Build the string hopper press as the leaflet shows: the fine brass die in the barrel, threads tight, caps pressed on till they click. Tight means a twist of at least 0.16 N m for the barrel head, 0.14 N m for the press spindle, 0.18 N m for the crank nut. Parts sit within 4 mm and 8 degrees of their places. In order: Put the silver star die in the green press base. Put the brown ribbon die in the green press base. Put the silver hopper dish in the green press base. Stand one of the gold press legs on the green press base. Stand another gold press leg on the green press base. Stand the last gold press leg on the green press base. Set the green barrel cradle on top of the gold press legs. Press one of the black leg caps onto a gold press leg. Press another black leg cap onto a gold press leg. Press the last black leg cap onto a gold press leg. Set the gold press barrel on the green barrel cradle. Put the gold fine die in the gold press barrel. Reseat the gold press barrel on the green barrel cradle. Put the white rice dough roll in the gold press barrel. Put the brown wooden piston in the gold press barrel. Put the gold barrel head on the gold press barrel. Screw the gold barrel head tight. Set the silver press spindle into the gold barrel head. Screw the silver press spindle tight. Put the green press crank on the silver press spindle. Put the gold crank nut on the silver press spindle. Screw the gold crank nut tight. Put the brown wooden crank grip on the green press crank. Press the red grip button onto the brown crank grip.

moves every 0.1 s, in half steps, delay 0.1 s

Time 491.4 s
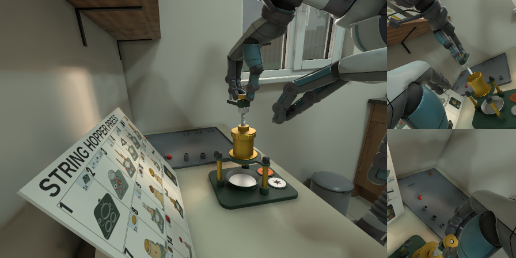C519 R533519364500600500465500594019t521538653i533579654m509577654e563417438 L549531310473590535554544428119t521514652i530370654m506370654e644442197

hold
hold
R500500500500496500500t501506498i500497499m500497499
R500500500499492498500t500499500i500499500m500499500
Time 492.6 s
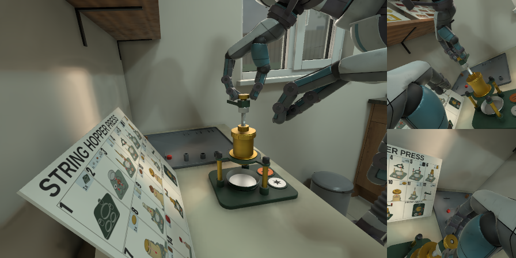C519 R533519364501600502408500540027t521535653i533582655m509582654e570417459 L549531311473590535554545429119t521514652i530370654m506370654e644442197

R500498503497414500500t500499500
R501500504497416500500m500501500e541530602
R501500504497416500500
R498500504497416500500e540530579
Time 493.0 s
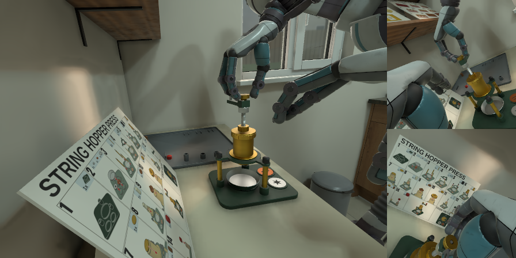C519 R533519365500600502402500480028t521534653i533582655m509582654e578421478 L549531311473590535554545429119t521514652i530370654m506370654e644442197

R497502503496422498500
R497500500497430497500
R497498500497436497500e517510525
R497500500499442498500
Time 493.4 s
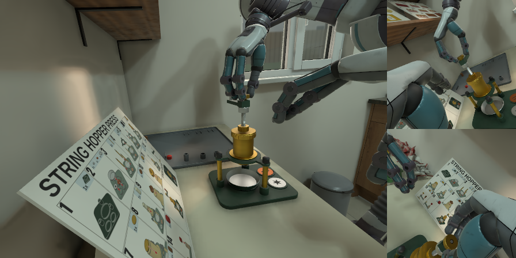C519 R533519365500600502427501432028t521534653i533582655m509583654e583425487 L549531311473590535554544429119t521514652i530370654m506370654e644442197

R497500500497446500500t501499500
R497500500497450497500
R497500503497450497500
R497500503499448498500
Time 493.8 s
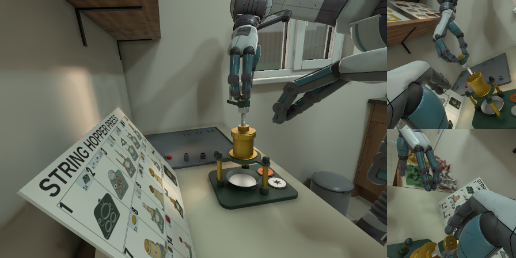C519 R533519365499600502458501409029t521533653i533582655m509583654e582431490 L549531311473590535554544429119t521514652i530370654m506370654e644442197

R497502503500444497500e478562506
R497502500500438497500
R499502498500430497500
R499502498500426497500e458556467
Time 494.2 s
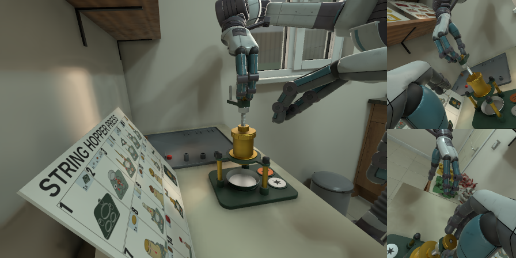C519 R532519365499600501500501400029t522533653i533583655m509583654e577445490 L549531311473590535554544428119t521514652i530370654m506370654e644442197

R500500497500436497500
R499500496500452497500
R500502497503474497500
R502500499
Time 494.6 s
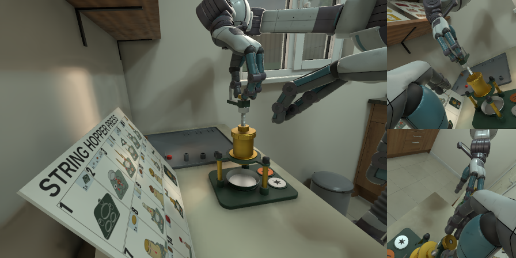C519 R532519365499600500541500409029t522533653i533583655m509583654e571452484 L549531311473590535554544428119t521514652i530370654m506370654e644442197

hold
hold
Rt500501500i500498500m500499500
R500500500500502500500t500504500i500495500m500496500
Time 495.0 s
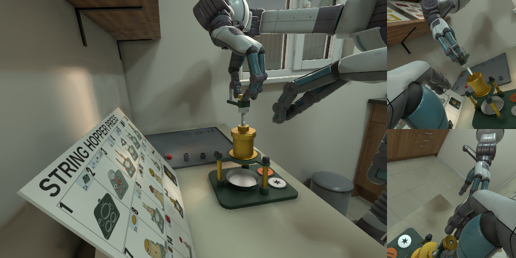C519 R533519365500600501542501409029t522533653i533583655m509583654e571451484 L549531311473590535554544428119t521514652i530370654m506370654e644442197

Ri500495500
R500500500500504500500t500504500i500495500m500495500
Rt499500500i500500499m500495500
Rt500499500m500495500
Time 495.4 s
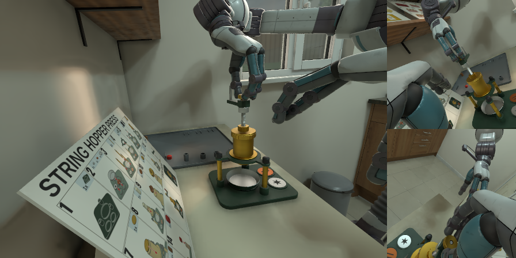C519 R532519365500600501540501408022t522536653i534579655m509579654e571451484 L549531311473590535554544429119t521514652i530370654m506370654e644442197

R498500501500502500500t500506499i500496499m500498499
R498500501500504500500t502517495i499490498m499494497
R498500501500504500500t502519495i499490498
Rt502519494i498489497m499492496
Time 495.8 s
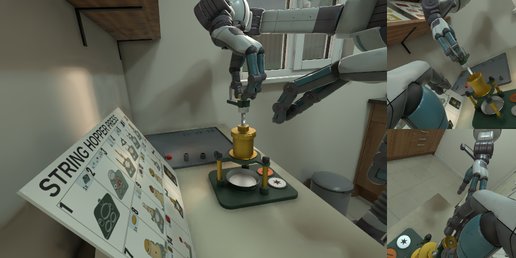C519 R532519365500600501538501408019t521538653i534577654m509577654e572451485 L549531311473590535554544429119t521514652i530370654m506370654e644442197

R500500500500502500500t502519494m500492496
R500500500500506500500t503520494i498488496m500491496
R498500501500518500500i498487496e512490514
R498500501500532500500t503521493m499491496
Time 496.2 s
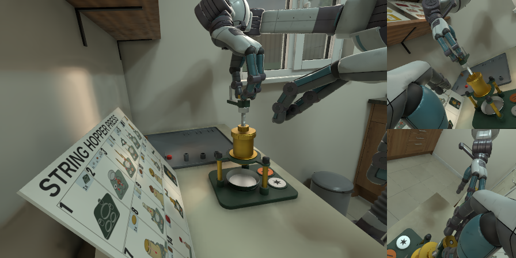C519 R532519365500600501535501406018t521538653i534577654m509577654e572450486 L549531311473590535554544429119t521514652i530370654m506370654e644442197

R501500502498552501500t503523493i497486496m499490496e532464530
R501500502498570501500t503525492m499489496
R501498502498574501500t503527490i497484495m499488495e540430521
R501498502498568501500t503528490
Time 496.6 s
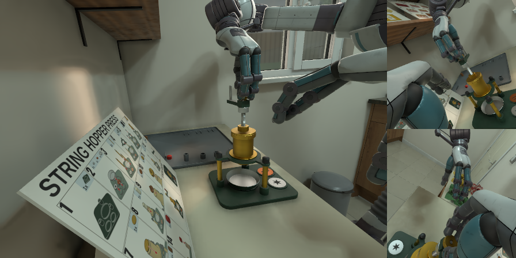C519 R533519365501600501495501400018t521539653i534577655m508576654e579440490 L549531311473590535554544429119t521514652i530370654m506370654e644442197

R502500499498558501500i497483494
R500498497500552503500e521426484
R500498500500544503500
R500498500500538503500e509464489
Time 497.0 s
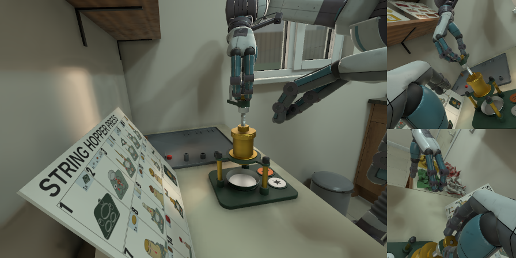C519 R533519365501600501455501411017t522539653i534577655m508576654e584426488 L549531311473590535554544428119t521514652i530370654m506370654e644442197

R502500499500534500500e500498500
R500500500500534500500
R500500500500534500500
R499500498501534502500
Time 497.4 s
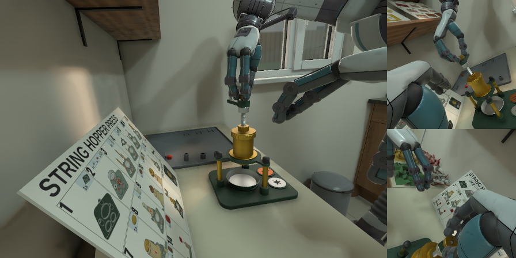C519 R533519365501600500434501425017t522539653i534576655m508576654e583425488 L549531311473590535554544428119t521514652i530370654m506370654e644442197

R499500498501534502500
R500498500501534502500
R500498500500534500500e490492479
R499500498500534500500
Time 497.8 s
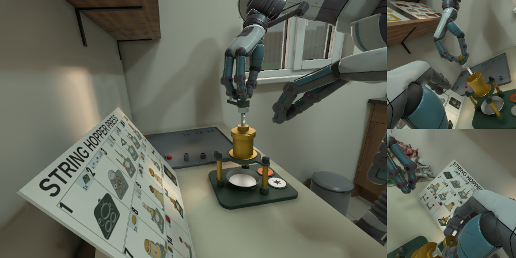C519 R533519365500600501418501443017t522539653i534576655m508576654e582424485 L549531310473590535554544429119t521514652i530370654m506370654e644442197

R500500500501532502500
R500498500501532502500e489484475
R500500500501534502500
R499500498500534500500
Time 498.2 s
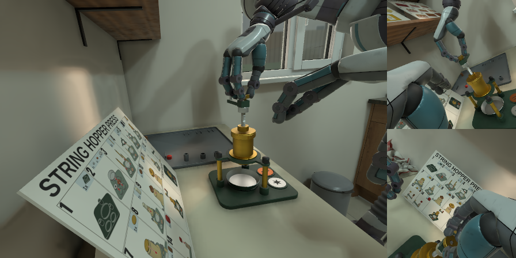C519 R533519365500600501407500464017t521539653i534576655m508576654e579422480 L549531311473590535554544428119t521514652i530370654m506370654e644442197

R500500500500534500500
R500500500501534502500e484484464
R500500500501534502500
R499500498502534499500
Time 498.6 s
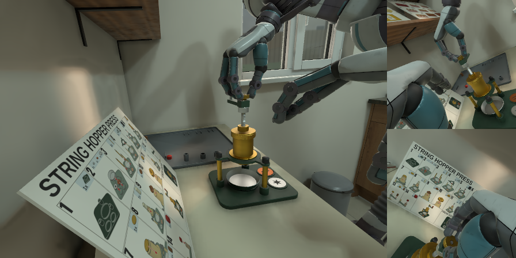C519 R533519364500600500401500488017t520539652i534576655m508576654e576420473 L549531311473590535554544428119t521514652i530370654m506370654e644442197

R500500500502534499500
R500500500501534502500e484484458
R500500500501534502500
R500500500502534499500
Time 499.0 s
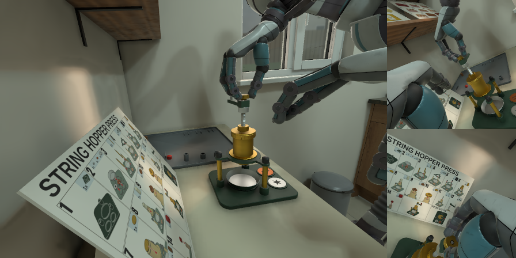C519 R533519364500600500401500512017t518539652i534576654m508577654e573418466 L549531311473590535554544428119t521514652i530370654m506370654e644442197

R500500500502526499500t508527491i497484494
R500500503500518500500
R501500502500512500500
R501500502500512500500
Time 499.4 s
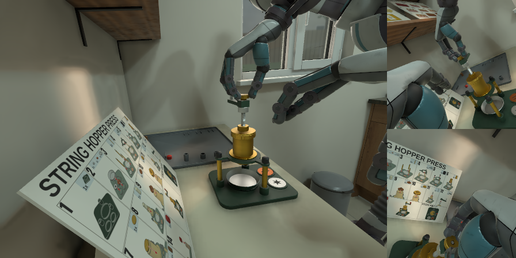C519 R533519364500600500404500528017t517539652i534575654m508578654e571418462 L549531310473590535554544429119t521514652i530370654m506370654e644442197

R501500502503512500500t510527490i497484494m500486494e496490477
R501500502503512500500
R500500500500512500500
R500500500500514500500t511527490
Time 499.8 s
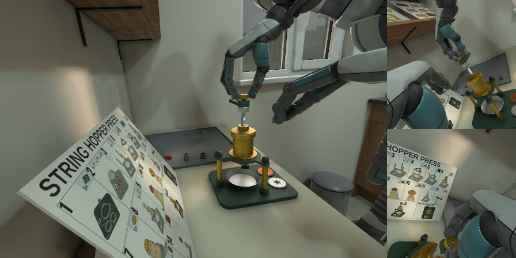C519 R533519364500600501406499535017t517539652i534575654m508578654e570417459 L549531310473590535554544429119t521514652i530370654m506370654e644442197

R500500503500514500500
R501500502500512500500
R501500502500512500500t512528490
R501500502500514500500
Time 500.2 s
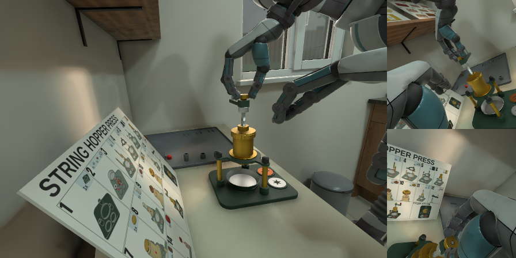C519 R533519364500600501410499543018t517539652i534575654m509578654e569417456 L549531311473590535554544428119t521514652i530370654m506370654e644442197

R500500500500514500500
R500500500500512500500
R501500502500512500500t513528490i497484494
R501500502500514500500e498492486
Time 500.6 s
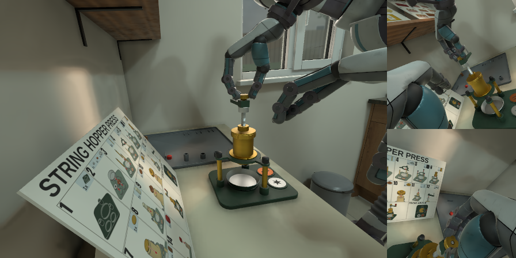C519 R533519364500600501413499550018t518539652i534575654m509578654e568417454 L549531311473590535554544428119t521514652i530370654m506370654e644442197

R501500502500514500500
R500500500500514500500t502525491m500485494
R500500500500522500500
R501500502500528500500
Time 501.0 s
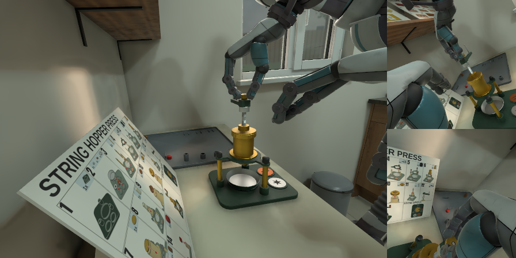C519 R533519364500600501419499558015t526540652i533572653m509578654e567416451 L549531311473590535554544428119t521514652i530370654m506370654e644442197

R501500502500526500500t501526491i497488495
R500500500500518500500
R501500502500514500500
R501500502500512500500i499490496
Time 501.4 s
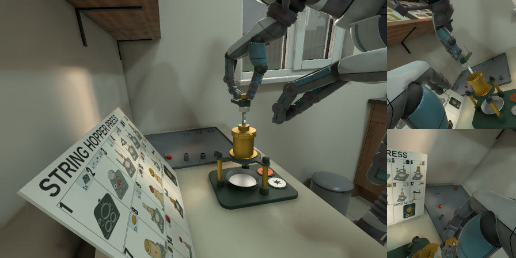C519 R532519364500600501429499570016t523539653i532571653m510579654e566416447 L549531310473590535554544429119t521514652i530370654m506370654e644442197

R501502502500512500500
R501502502500512500500
R501502502500512500500e499494487
R501502502500512500500
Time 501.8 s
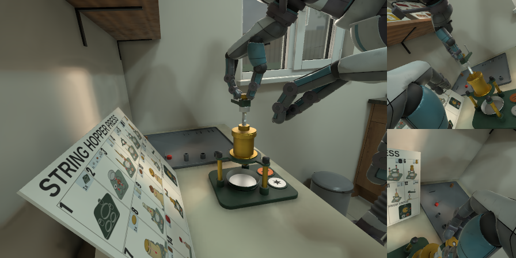C519 R532519364500600501434499575016t522539653i533570653m510580655e565416445 L549531311473590535554544428119t521514652i530370654m506370654e644442197

R501502502500514500500
R503502500499514498500
R500500500499512498500t497521492i499497499m498481492e501492486
R501502502500512500500
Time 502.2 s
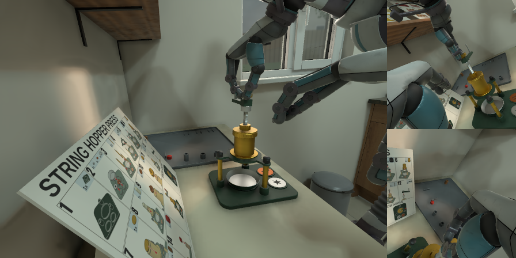C519 R532519364500600501441499581005t528545651i532564650m510579654e565416443 L549531310473590535554544429119t521514652i530370654m506370654e644442197

R503500500500520500500t496518493i500497499m498482493e500490476
R503502500500530500500t498517493i499492498m499495499
R500498497500534500500
R500500497500532500500t500516494
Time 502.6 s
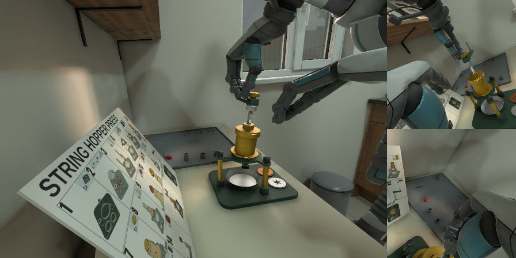C519 R533519365500600501455499590000t524554649i532567652m508563649e564415439 L549531311473590535554544428119t521514652i530370654m506370654e644442197

R499500498500520500500t501516493i499489496m500496499
Rt501516493i499488496m500495499
Rt501516493i498488496
R504502499t501517493i497488496m500495498
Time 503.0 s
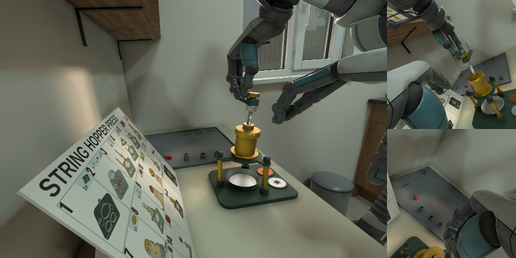C519 R532519364500600501467499594000t524555649i534567653m508563650e564416437 L549531311473590535554544428119t521514652i530370654m506370654e644442197

Ri497488496m500495498
hold
R500500500t500510496i499491497m500498500
Rt499504498i499494498m500500501
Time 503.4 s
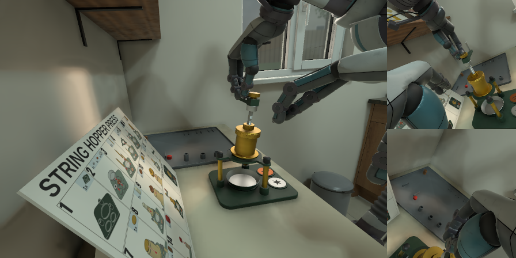C519 R532519365500600501467499594000t523555650i533567654m509563650e564416437 L549531311473590535554544428119t521514652i530370654m506370654e644442197

Rt498497501i500498500m500503503
Rt497492502i500501501m500505503
hold
Rt498497501i500499500m500502501
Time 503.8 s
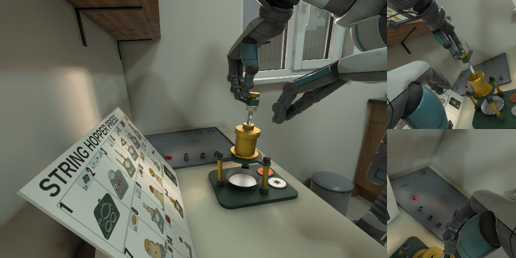C519 R532519365500600501467499594000t523551651i534567655m509567654e564416437 L549531311473590535554544428119t521514652i530370654m506370654e644442197

Rt500510496i499493497m499495497
Rt501521491i497488495m499489495
Rt502522490i497487494m499489494
hold
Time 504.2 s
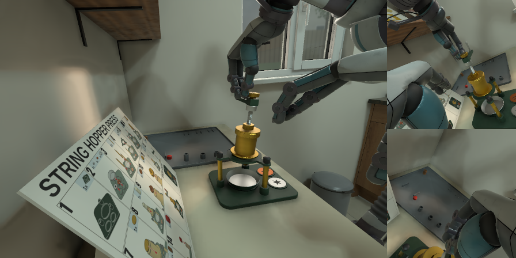C519 R532519365500600501466499594000t522556649i533565654m508564652e564416437 L549531311473590535554544428119t521514652i530370654m506370654e644442197

Rt503519492
Rt499492504i500500501m501505502
R497500500t499495504
R494500500m501504502
R493500501t500502500i499496499m500498500
R491500502t501514494i498490496m499491496
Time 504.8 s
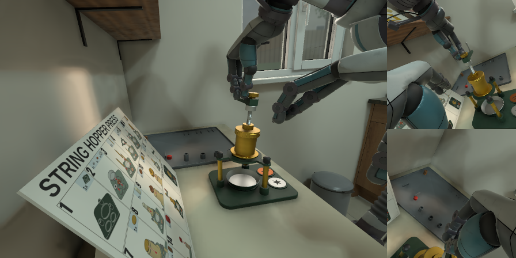C519 R531519365500600501466499594000t522553653i534566655m509568654e564416437 L549531311473590535554544428119t521514652i530370654m506370654e644442197

R491500502t503525489i496485494m499486494
R491500502t503525488i496484493m499486493
R491500502i496485494m499488494
R491500502
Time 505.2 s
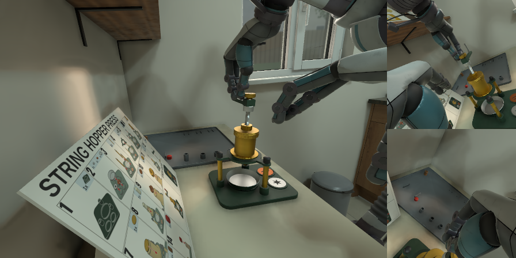C519 R529519365500600501466499594000t522556651i534564654m509564653e563416438 L549531311473590535554544428119t521514652i530370654m506370654e644442197

R493500501
R493498501
R493498501
R493498501
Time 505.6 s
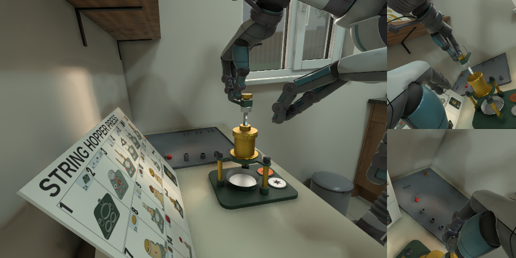C519 R528519366500600501466499594000t522556651i534564655m509564653e563417438 L549531311473590535554544428119t521514652i530370654m506370654e644442197

R493500501
R494498502
R494498502t503521490i496486494
R493498501
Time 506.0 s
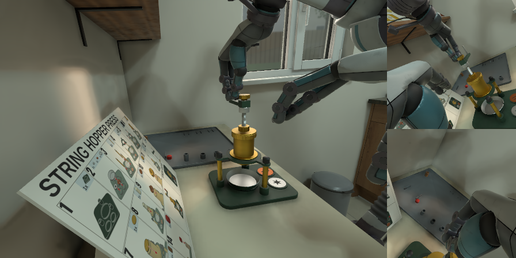C519 R526519366500600501466499594000t522556651i534564655m509564653e563417438 L549531311473590535554544428119t521514652i530370654m506370654e644442197

R493500501t503523489
R493500501
hold
hold
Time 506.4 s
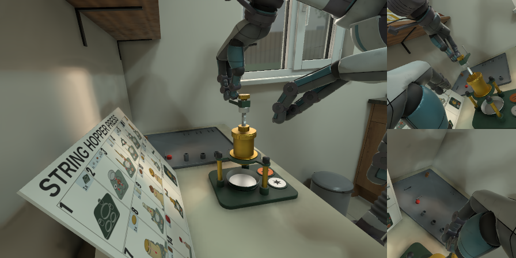C519 R525519366500600501466499594000t522556651i535563655m509564653e563417439 L549531311473590535554544428119t521514652i530370654m506370654e644442197

hold
R503492500t503519490i497490495m498492495
R500486500t502502497i499502499m499504499
R500480500t500481501i500517501m500514501
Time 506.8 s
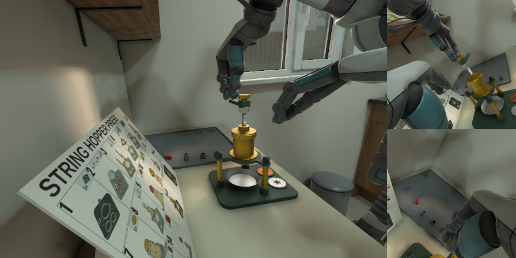C519 R525517366500600501466499594000t522556650i535564654m507564652e564417439 L549531311473590535554544428119t521514652i530370654m506370654e644442197

R500480500500498500500t500471502i501525502m500520502
R504482499500486500500i501516501m501521503
R509486498500472500500t499486501i500511499e515480514
R511492498500464500500i499503499m501506500e514484519
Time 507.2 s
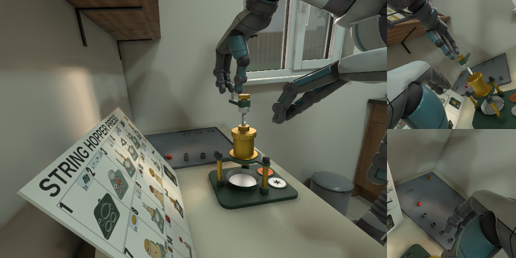C519 R526514366500600501457499590037t522529652i535585655m508587655e565414441 L549531311473590535554544429119t521514652i530370654m506370654e644442197

R511496498500464500500
R509500498500464500500i499501500
R507500499500464500500t500501501i499500500m500499500
R509500498500464500500
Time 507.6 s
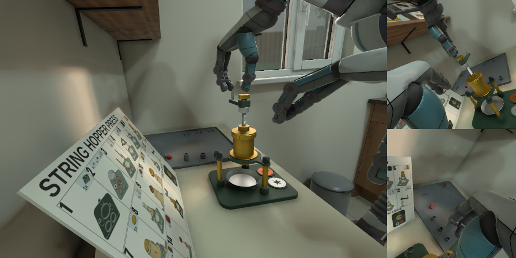C519 R528513365500600501435499576039t521528653i534588655m509588654e568413446 L549531311473590535554544429119t521514652i530370654m506370654e644442197

R510500496500464500500e511498528
R510498496500464500500e512498532
R510498496500464500500e512500532
R509498498499464498500e513502536
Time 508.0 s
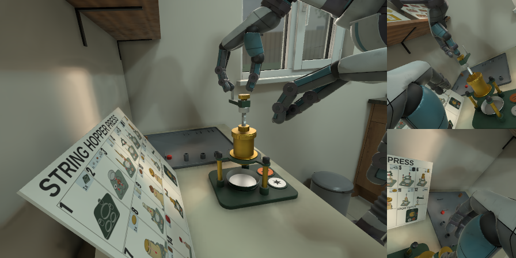C519 R530513365500600502417499556038t521529653i534587655m509587654e570413452 L549531311473590535554544429119t521514652i530370654m506370654e644442197

R509500498499464498500e513504539
R509500498499464498500e515502538
R511502498500464500500
R509498498498464501500
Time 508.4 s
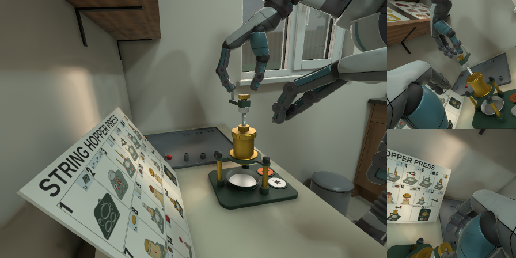C519 R532513364500600502405500533038t521529653i534587655m509587654e573413460 L549531311473590535554544429119t521514652i530370654m506370654e644442197

R509500498498466501500
R506500500499478498500
R503500500499492498500
hold
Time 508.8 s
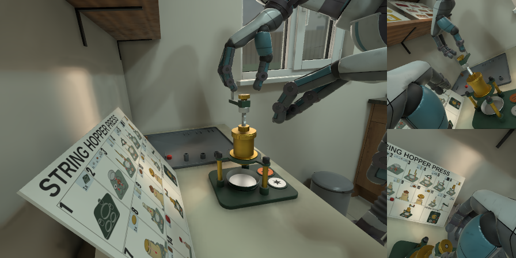C519 R533513364500600502401500516038t521529653i534587655m509587654e574415465 L549531311473590535554544428119t521514652i530370654m506370654e644442197

R499500498
hold
hold
R501512502
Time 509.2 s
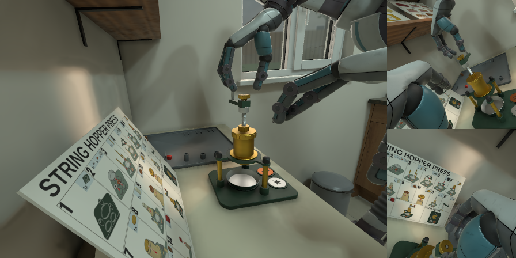C519 R533513364500600501401500517038t521529653i534587655m509587654e574415465 L549531311473590535554544429119t521514652i530370654m506370654e644442197

R501524502e492510494
R501530502e492508494
R500524500
hold
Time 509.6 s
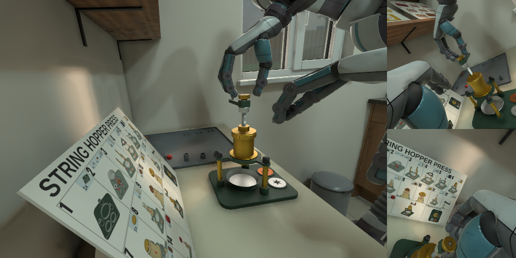C519 R533518364500600501401500517038t521529653i534587655m509587654e573417464 L549531311473590535554544428119t521514652i530370654m506370654e644442197

R500504500
hold
hold
Rt500502500i500498500m500499500
Rt500506500i500495500m500495500
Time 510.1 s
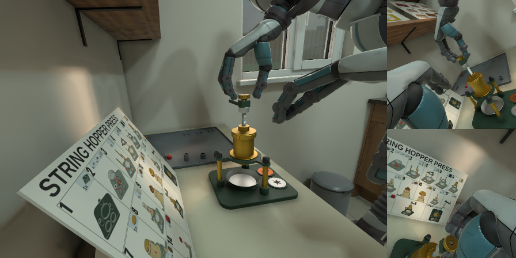C519 R533519364500600501401500517038t521529653i534587655m509587654e573417464 L549531311473590535554544428119t521514652i530370654m506370654e644442197

Ri500495500
Rt500505500i500495500m500495500
Rt500505500i500495500m500495500
Rt500505500i500495500m500495500
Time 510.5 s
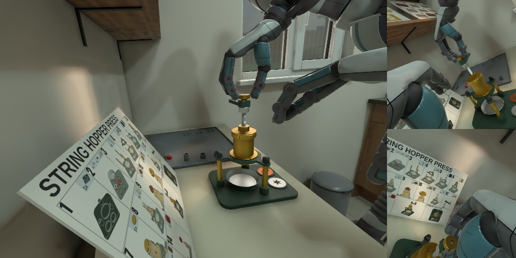C519 R533519364500600501401500517026t522535653i534582655m509582654e572417464 L549531311473590535554544428119t521514652i530370654m506370654e644442197

Rt500505500i500494500m500495500
Rt500500499i500497500m501500500
Rt500506498i499498499m500498499
Rt501512497i499496498m500496498
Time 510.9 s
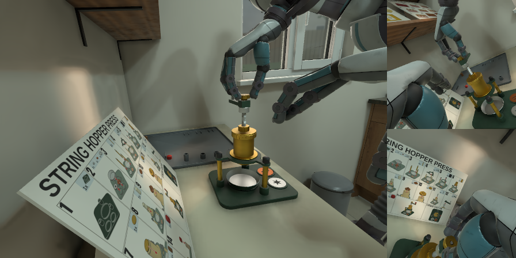C519 R533519364500600501401500517021t521537653i534578655m509579655e572417464 L549531311473590535554544428119t521514652i530370654m506370654e644442197

Rt501514497i499495498m499494498
Rt501510498i499496499m500496499
hold
Rt501510497i499495499m500495498
Rt501511497
Rt502514496i499493498m500493497
R500500500500502500500t503522493i499490497m499490496
Rt503527491i498487496m499487495
R500500500500504500500t504529489i498486495m499486494
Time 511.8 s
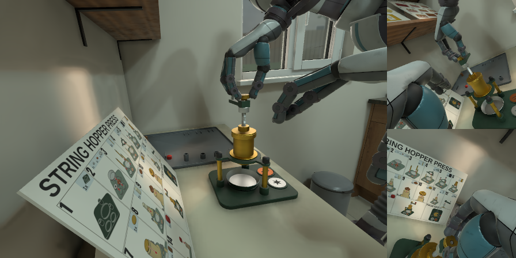C519 R533519364500600501402500517017t521539653i534577654m508578654e572417464 L549531311473590535554544428119t521514652i530370654m506370654e644442197

Rt504529489i497486495m500485494
R498500501500504500500
hold
R500500500500504500500
